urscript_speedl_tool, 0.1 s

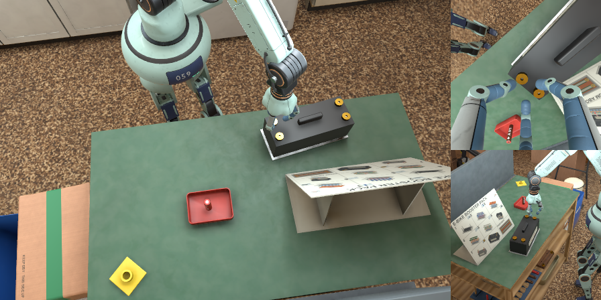R 125 940 505, 1 100 1, 52 0 -85, 39, tips 0 -27 147, 24 14 147, -24 14 147. Base. Camera 1097, -3 92 39, 100 3 0

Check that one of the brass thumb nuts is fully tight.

speedl(in_tool([-0.029, 0.045, 0.003, -0.03, 0.00, -2.09]), a=5)
rq_move(185)
set_thumb([0.000, 0.000, 0.000])
set_index([0.000, 0.000, 0.000])
set_middle([0.000, 0.000, 0.000])
set_base([0.000, 0.000, 0.00])
